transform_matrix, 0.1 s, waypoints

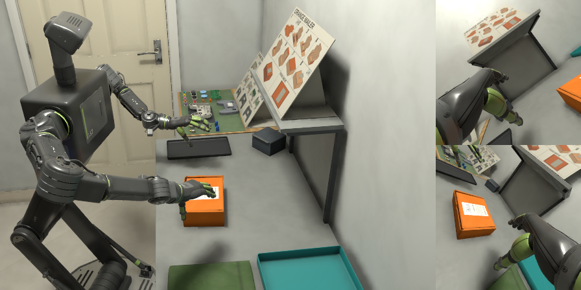R 474 -120 951, 15 26 -95, 46 83 30, 96, tips 15 -10 124, 21 104 125, 4 104 126, -13 105 121, -28 101 104. L 372 331 941, 73 3 -68, -68 -3 -74, 96, tips 15 10 124, 21 -103 125, 4 -104 126, -13 -105 122, -28 -102 104. Base. Camera 789 -1190 1850, -18 84 -52, 98 21 -1
right matrix: -0.873 0.465 0.146 0.474 0.487 0.833 0.262 -0.120 0.000 0.300 -0.954 0.951; gripper: 0.096; thumb: 0.015 -0.010 0.124; index: 0.021 0.104 0.125; middle: 0.004 0.104 0.126; ring: -0.013 0.105 0.121; little: -0.028 0.101 0.104
left matrix: 0.043 -0.677 0.735 0.372 -0.999 -0.032 0.029 0.331 0.004 -0.735 -0.678 0.941; gripper: 0.096; thumb: 0.015 0.010 0.124; index: 0.021 -0.103 0.125; middle: 0.004 -0.104 0.126; ring: -0.013 -0.105 0.122; little: -0.028 -0.102 0.104
base: 0.000 0.000 0.000

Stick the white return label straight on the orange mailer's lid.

done
